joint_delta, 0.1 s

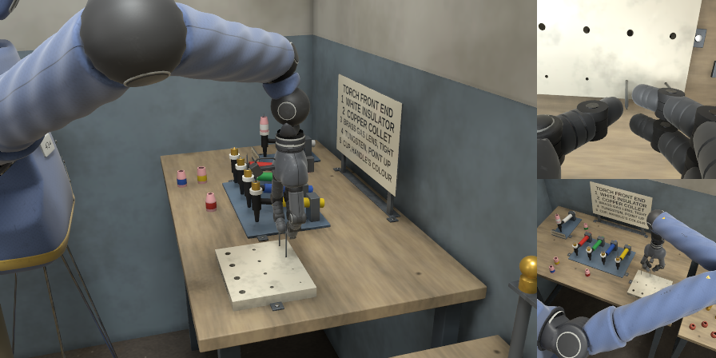R joints 131 52 -128 119 -74 19 62, 654 -343 97, 0 2 -100, 0 100 2, 7, tips 0 -15 176, 15 14 178, -15 14 178. Torso joints 538. Base. Camera 361 -1304 611, 23 90 -37, 97 -26 -2

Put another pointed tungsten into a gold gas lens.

R497502500502503496501493t500505500i500496500m500495500 B500500500
